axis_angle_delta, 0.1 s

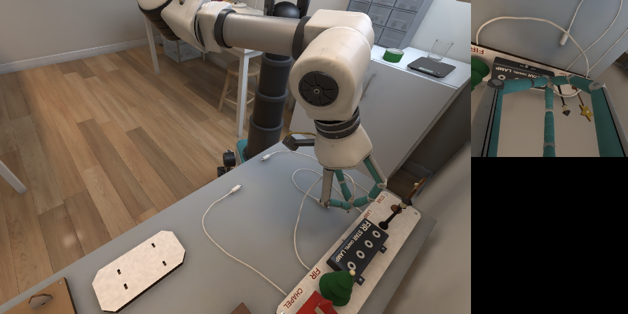R 636 -50 97, 11 44 -89, -43 83 36, 6, tips 0 -10 197, 8 5 199, -8 4 199. Base. Camera 853 -349 473, -70 17 -70, 19 98 5

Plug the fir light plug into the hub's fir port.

position: 2.2 3.0 -0.3; rotation: 0.26 0.54 -0.80 21.9; gripper: 2.0; thumb: 0.0 1.7 -0.7; index: -2.7 -1.6 -1.4; middle: 2.6 -1.4 -1.3
base: 0.0 0.0 0.0
